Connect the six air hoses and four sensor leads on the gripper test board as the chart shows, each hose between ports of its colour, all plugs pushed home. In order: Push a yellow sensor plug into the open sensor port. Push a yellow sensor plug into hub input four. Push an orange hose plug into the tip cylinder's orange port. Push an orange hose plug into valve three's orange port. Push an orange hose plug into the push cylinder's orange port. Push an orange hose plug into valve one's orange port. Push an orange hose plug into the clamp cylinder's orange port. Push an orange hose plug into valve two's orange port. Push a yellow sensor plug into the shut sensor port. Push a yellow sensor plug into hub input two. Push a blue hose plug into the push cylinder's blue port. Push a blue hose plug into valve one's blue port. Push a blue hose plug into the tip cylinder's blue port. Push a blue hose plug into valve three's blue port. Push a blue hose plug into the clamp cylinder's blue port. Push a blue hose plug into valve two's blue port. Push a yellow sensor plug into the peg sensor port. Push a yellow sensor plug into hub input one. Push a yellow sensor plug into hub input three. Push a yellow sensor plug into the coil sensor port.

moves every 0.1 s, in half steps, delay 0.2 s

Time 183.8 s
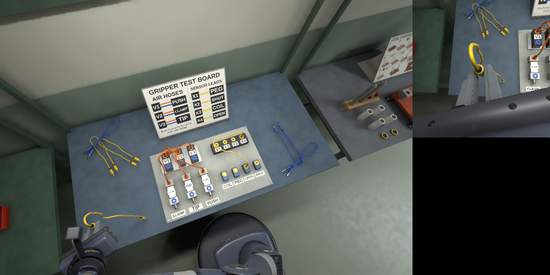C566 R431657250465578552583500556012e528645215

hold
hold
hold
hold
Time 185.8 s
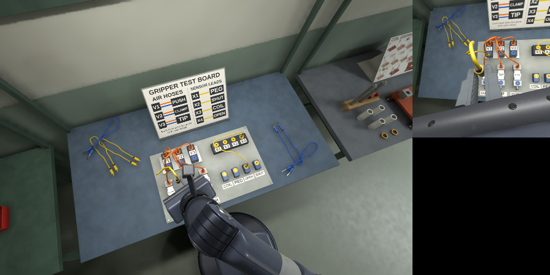C566 R492643280464578552582500557012e575635209

R622494545
R624494545500502500500
R624494547
R622494545
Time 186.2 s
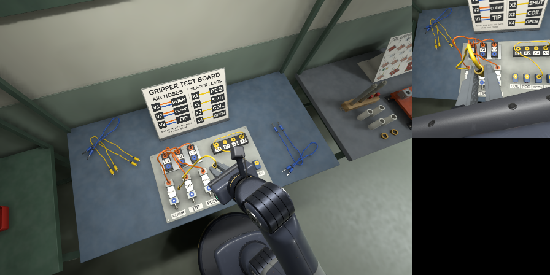C566 R517641290464578552582500557012e578637199

R622494547
R624494547
R622496545
R624498545
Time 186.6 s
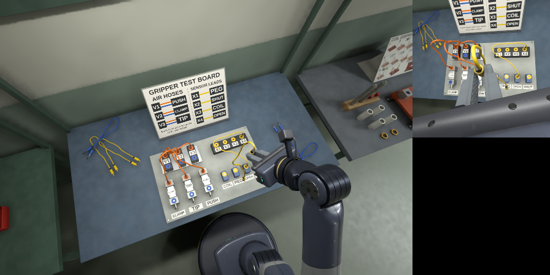C566 R544640299464578552582500557012e570637197

R622498547
R620504550
R620512552
R616520552
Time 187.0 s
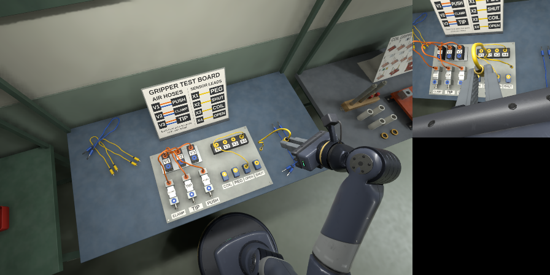C566 R569639309464578552582500557012e568635210

R611530555
R607540556
R603548556
R597560557
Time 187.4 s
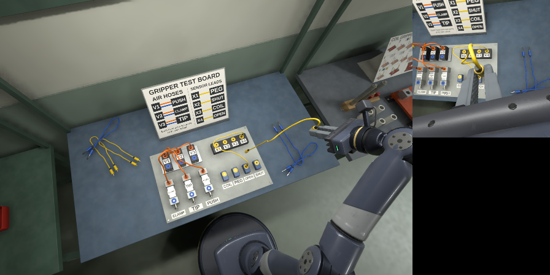C566 R595643320465578551582500557012e578637227

R586572552
R564590537
R535606519
R496614501
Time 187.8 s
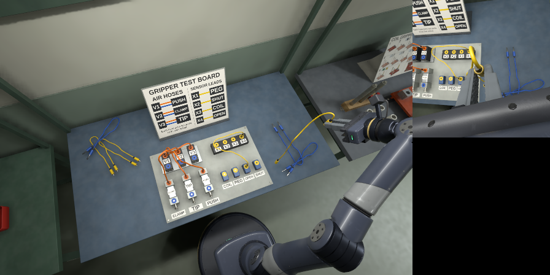C566 R616656332464578551582500557012e590642240

R466614485
R448608475
R440608472
R437604470
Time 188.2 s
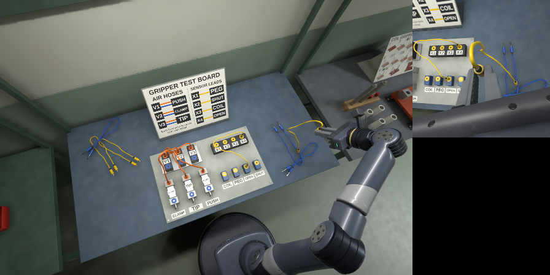C566 R617680334464578552582500557012e588640237

R435604469
R433602469
R435602471
R436604473
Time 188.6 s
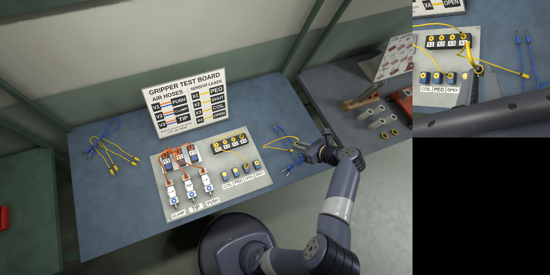C566 R603704328465578552582500557012e580638230

R438604476
R441606484
R447604493
R460588506
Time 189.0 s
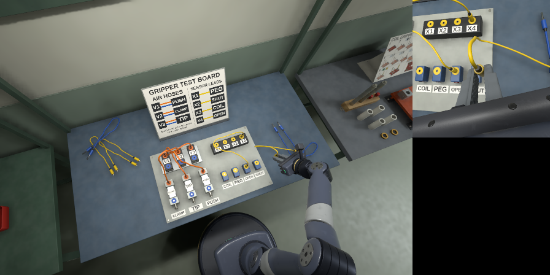C566 R589727323465578552582500557012e578637229

R476570516
R486550518
R492532515
R497514508
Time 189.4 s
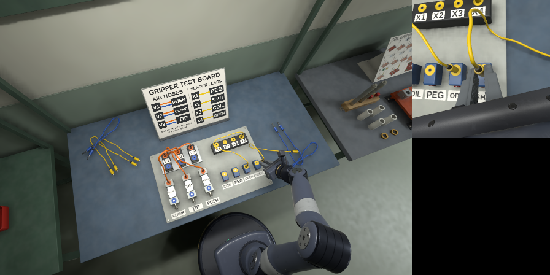C566 R580747324464578552582500557012e580640240

hold
hold
hold
hold
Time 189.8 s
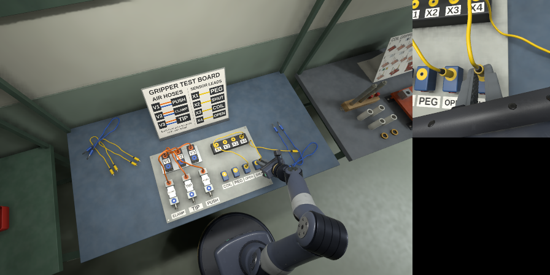C566 R579751326464578552582500557012e581642245

hold
R498500498
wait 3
R500502500
R498506498
R497510496500500502500
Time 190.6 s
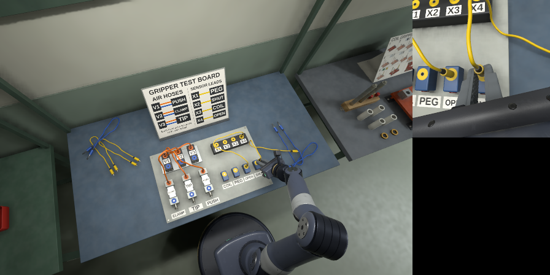C566 R579751326464578552582500557012e581642245

R498510498
R500510500
R500512498
R500512498
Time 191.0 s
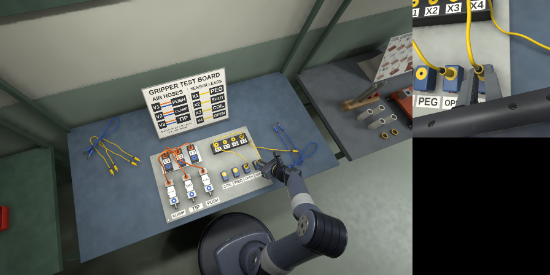C566 R579753326464577552582501557012e582643246

R500510498
R500510498
hold
hold
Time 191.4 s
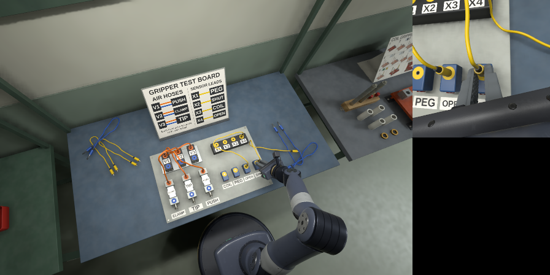C566 R579755326464577553582500557012e583643248

R500510498
R500514498
R500518498
R500520498
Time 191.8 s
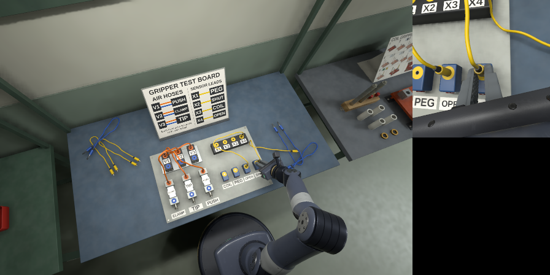C566 R579755326463577553582500557012e583643248

R500518498
hold
hold
R500508498
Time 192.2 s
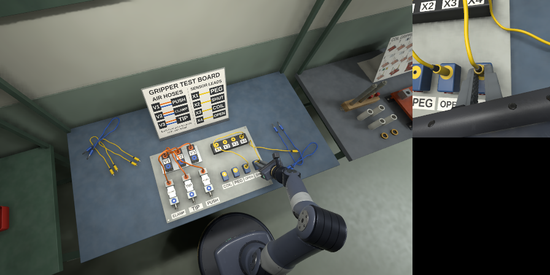C566 R579757326463576553582500557012e583644249

R500504498496500499513
R500502498
hold
R500498500
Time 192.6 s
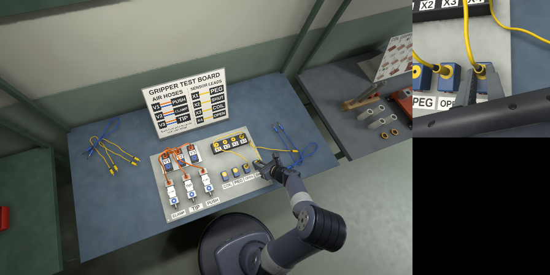C566 R579757326463577552582501557021e583644249

hold
hold
R507484489
R515466478
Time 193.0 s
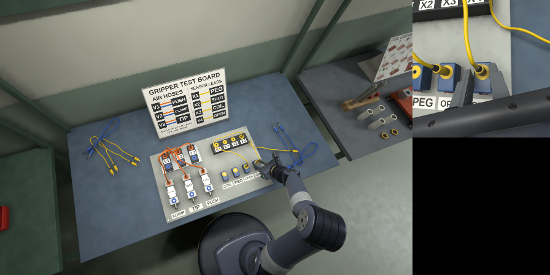C566 R579757326463577552582501557025e583644249

R526448466
R531444465495498497500
R534460485486488490500
R538484509477480483500
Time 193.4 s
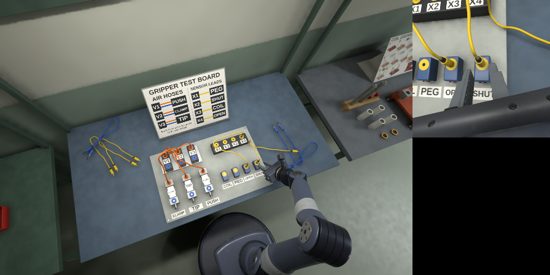C566 R583749320464578552582501557025e582641241

R539500521470474476500
R538502525467470468500
R538504525467468464500
R540504525468468462500
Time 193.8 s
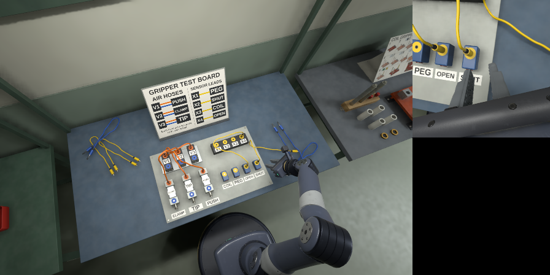C566 R591745322470590531572500569025e582641241

R540504527470468462500
R540504529474468459500
R542504528476468457500
R542502528478468457500
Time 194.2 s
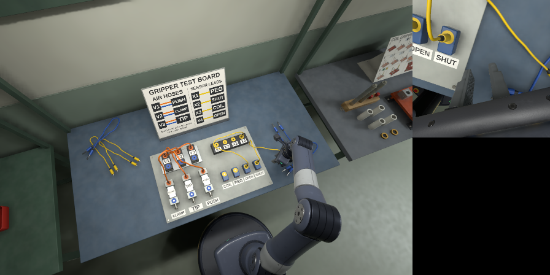C566 R600746328493600504554500584025e583646254

R543502530482468456500
R543504532485468454500
R545504530487468453500
R547504530489468453500
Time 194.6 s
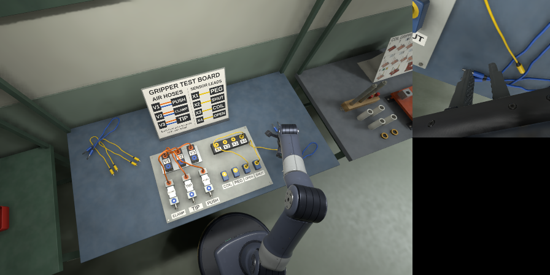C566 R609746335527596491532500595025e580653265

R551508531493468452500
R553516533496470456500
R554528523498480472500
R550538511500490488500
